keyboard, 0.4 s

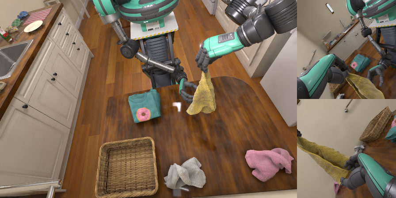R 120 637 421, 75 -12 -65, -66 -1 -75, 33, tips 15 23 124, 21 71 125, 4 71 125, -13 72 122, -27 73 109. L 126 392 383, -20 98 5, 95 21 -23, 0, tips 12 -51 120, 21 -54 125, 4 -57 127, -13 -49 122, -28 -50 110. Base. Camera 1556, -17 82 55, 98 20 0

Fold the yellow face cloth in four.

R> d7 r1 s8 x1
